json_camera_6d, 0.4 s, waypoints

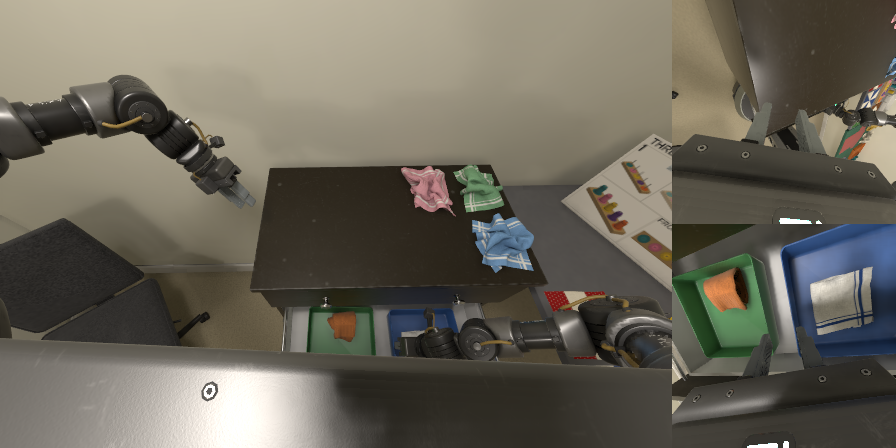R 210 371 788, -21 39 90, 98 7 19, 35. L -233 -57 658, 48 60 64, 83 -6 -56, 35. Base. Camera 1052, 0 -54 -84
{"right": {"position": [0.210, 0.371, 0.788], "rotation": [-0.009, -0.917, 0.398, 0.978, 0.074, 0.193], "gripper": 0.035}, "left": {"position": [-0.233, -0.057, 0.658], "rotation": [0.297, -0.801, 0.520, 0.825, -0.059, -0.561], "gripper": 0.035}, "base": [0.000, 0.000, 0.000]}

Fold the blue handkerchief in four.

{"right": {"position": [0.220, 0.367, 0.778], "rotation": [0.013, -0.917, 0.398, 0.975, 0.100, 0.198], "gripper": 0.035}, "left": {"position": [-0.234, -0.057, 0.658], "rotation": [0.297, -0.801, 0.521, 0.825, -0.059, -0.561], "gripper": 0.035}, "base": [0.000, 0.000, 0.000]}
